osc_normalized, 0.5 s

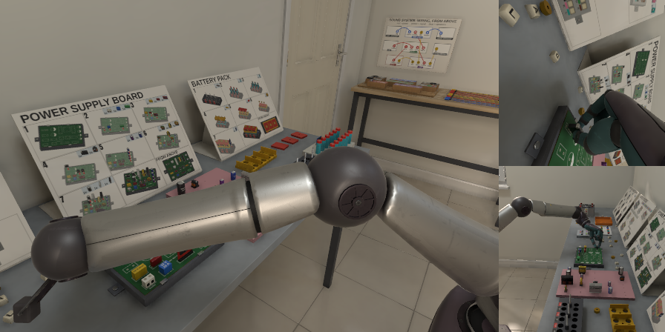R 675 336 825, 11 -59 -80, 99 5 11, 0, tips 15 39 124, 16 55 126, 7 45 63, -10 43 56, -22 42 51. Base. Camera 182 515 1251, 58 -68 -45, -76 -65 2

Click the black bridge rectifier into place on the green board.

[0.001, 0.004, -0.017, 0.000, 0.000, 0.000, 1.00, 0.019, 0.043, -0.022, 0.012, -0.047, -0.025, 0.000, 0.000, 0.007, 0.001, -0.002, 0.008, 0.000, 0.000, 0.000, 0.000, 0.000, 0.000]
